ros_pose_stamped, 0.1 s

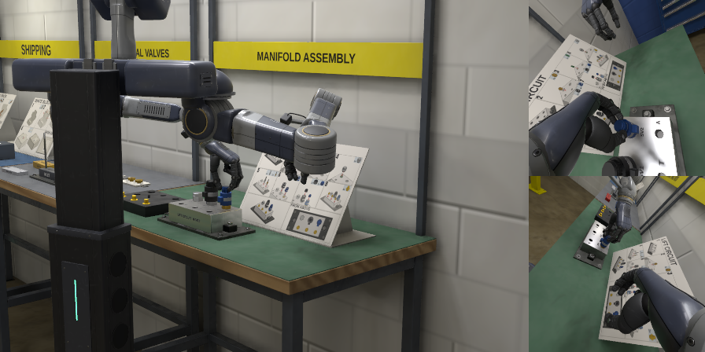R 374 -314 199, -1 0 -100, 59 81 0, 43, tips 15 18 124, 24 75 125, 6 76 125, -10 40 66, -22 39 59. L 455 -38 134, -1 0 -100, -17 99 0, 18, tips 17 -31 124, 24 -64 125, 6 -63 125, -10 -42 56, -22 -42 51. Base. Camera -1443 -1138 571, 88 45 -18, 45 -89 0
right_pose: {position: {x: 0.3739, y: -0.3138, z: 0.1992}, orientation: {x: -0.312, y: -0.950, z: 0.002, w: 0.003}}
right_gripper: {position: 0.0427}
right_thumb: {thumb_x: 0.0150, thumb_y: 0.0178, thumb_z: 0.1242}
right_index: {index_x: 0.0239, index_y: 0.0753, index_z: 0.1252}
right_middle: {middle_x: 0.0062, middle_y: 0.0757, middle_z: 0.1254}
right_ring: {ring_x: -0.0099, ring_y: 0.0399, ring_z: 0.0661}
right_little: {little_x: -0.0217, little_y: 0.0389, little_z: 0.0592}
left_pose: {position: {x: 0.4552, y: -0.0380, z: 0.1344}, orientation: {x: 0.086, y: -0.996, z: 0.001, w: 0.003}}
left_gripper: {position: 0.0179}
left_thumb: {thumb_x: 0.0166, thumb_y: -0.0306, thumb_z: 0.1237}
left_index: {index_x: 0.0237, index_y: -0.0638, index_z: 0.1246}
left_middle: {middle_x: 0.0063, middle_y: -0.0633, middle_z: 0.1250}
left_ring: {ring_x: -0.0103, ring_y: -0.0423, ring_z: 0.0559}
left_little: {little_x: -0.0218, little_y: -0.0415, little_z: 0.0509}
base: {forward: 0.0000, left: 0.0000, turn_left: 0.000}

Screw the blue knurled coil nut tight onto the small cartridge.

right_pose: {position: {x: 0.3738, y: -0.3143, z: 0.1990}, orientation: {x: -0.312, y: -0.950, z: 0.001, w: 0.003}}
right_gripper: {position: 0.0424}
right_thumb: {thumb_x: 0.0151, thumb_y: 0.0179, thumb_z: 0.1242}
right_middle: {middle_x: 0.0062, middle_y: 0.0756, middle_z: 0.1253}
right_ring: {ring_x: -0.0100, ring_y: 0.0399, ring_z: 0.0656}
right_little: {little_x: -0.0213, little_y: 0.0386, little_z: 0.0585}
left_pose: {position: {x: 0.4557, y: -0.0370, z: 0.1338}, orientation: {x: -0.097, y: -0.995, z: 0.000, w: 0.004}}
left_gripper: {position: 0.0025}
left_thumb: {thumb_x: 0.0136, thumb_y: -0.0396, thumb_z: 0.1217}
left_index: {index_x: 0.0233, index_y: -0.0606, index_z: 0.1237}
left_middle: {middle_x: 0.0063, middle_y: -0.0593, middle_z: 0.1239}
left_ring: {ring_x: -0.0106, ring_y: -0.0423, ring_z: 0.0560}
left_little: {little_x: -0.0217, little_y: -0.0422, little_z: 0.0510}
